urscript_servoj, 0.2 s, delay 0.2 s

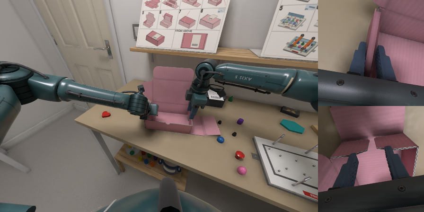R joints 100 32 -98 90 -80 83 -32, 503 -118 76, 3 8 -100, -100 1 -3, 47. L joints 102 31 -113 114 48 -66 94, 527 84 46, 67 -6 -74, -7 -100 2, 18. Torso joints 251. Base. Camera 114 6 412, 79 6 -62, 7 -100 0
servoj([1.7489, 0.5576, -1.7077, 1.5715, -1.3989, 1.4475, -0.5654]) # right
rq_move(147) # right
servoj([1.7849, 0.5400, -1.9721, 1.9866, 0.8340, -1.1510, 1.6440]) # left
rq_move(214) # left
set_torso([0.251])
set_base([0.000, 0.000, 0.0000])

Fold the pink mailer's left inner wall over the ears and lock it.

servoj([1.7385, 0.5551, -1.7138, 1.5692, -1.4007, 1.4423, -0.5714]) # right
rq_move(146) # right
servoj([1.7854, 0.4855, -1.9854, 1.9542, 0.8540, -1.2114, 1.6285]) # left
rq_move(179) # left
